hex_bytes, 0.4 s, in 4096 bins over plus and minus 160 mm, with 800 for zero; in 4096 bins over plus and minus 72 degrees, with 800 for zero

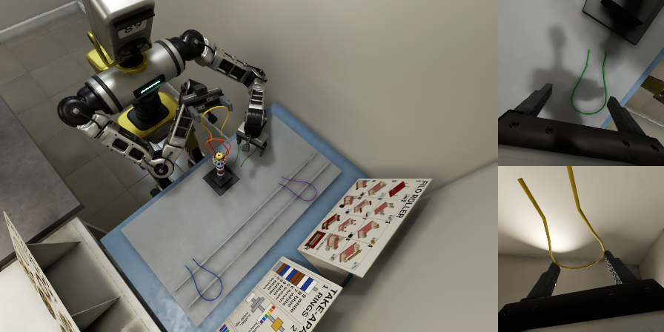R -58 537 419, 39 -50 -78, 89 0 45, 78. L 65 921 536, 0 100 0, -86 0 51, 99. Base. Camera 984, 6 90 44, 100 -6 0

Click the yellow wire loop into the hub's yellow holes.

87180A7C47F48008075E78017FF8007FA7F47FD198800800800
